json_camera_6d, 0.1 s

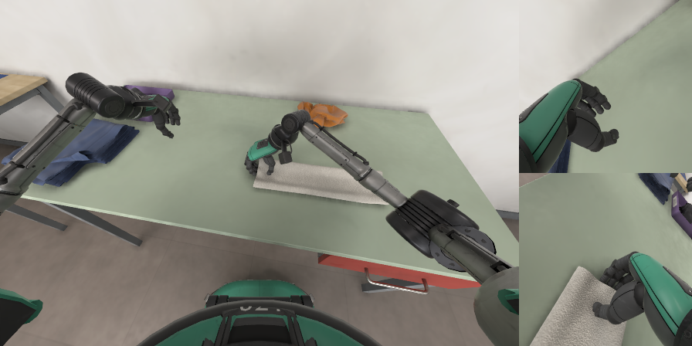R 7 -4 594, 10 61 78, -98 -7 18, 34, tips 15 22 124, 21 71 125, 4 70 125, -13 71 122, -27 76 110. L -266 -139 531, 1 47 89, -8 88 -46, 36, tips 15 -21 124, 21 -72 126, 4 -72 125, -13 -72 122, -28 -75 109. Base. Head 0 46. Camera 1288, 0 -60 -80
{"right": {"position": [0.007, -0.004, 0.594], "rotation": [-0.169, 0.786, -0.594, -0.980, -0.071, 0.184], "gripper": 0.034, "thumb": [0.015, 0.022, 0.124], "index": [0.021, 0.071, 0.125], "middle": [0.004, 0.070, 0.125], "ring": [-0.013, 0.071, 0.122], "little": [-0.027, 0.076, 0.110]}, "left": {"position": [-0.266, -0.139, 0.531], "rotation": [0.996, 0.069, -0.050, -0.084, 0.882, -0.463], "gripper": 0.036, "thumb": [0.015, -0.021, 0.124], "index": [0.021, -0.072, 0.126], "middle": [0.004, -0.072, 0.125], "ring": [-0.013, -0.072, 0.122], "little": [-0.028, -0.075, 0.109]}, "base": [0.000, 0.000, 0.000], "head": [0.000, 0.798]}

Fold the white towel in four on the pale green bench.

{"right": {"position": [0.011, -0.002, 0.596], "rotation": [-0.169, 0.783, -0.599, -0.978, -0.059, 0.198], "gripper": 0.026, "thumb": [0.015, 0.025, 0.124], "index": [0.021, 0.066, 0.125], "middle": [0.004, 0.065, 0.125], "ring": [-0.013, 0.066, 0.122], "little": [-0.027, 0.072, 0.110]}, "left": {"position": [-0.266, -0.139, 0.532], "rotation": [0.996, 0.069, -0.050, -0.084, 0.882, -0.463], "gripper": 0.036, "thumb": [0.015, -0.021, 0.124], "index": [0.021, -0.072, 0.126], "middle": [0.004, -0.072, 0.125], "ring": [-0.013, -0.073, 0.122], "little": [-0.027, -0.074, 0.109]}, "base": [0.000, 0.000, 0.001], "head": [0.001, 0.798]}
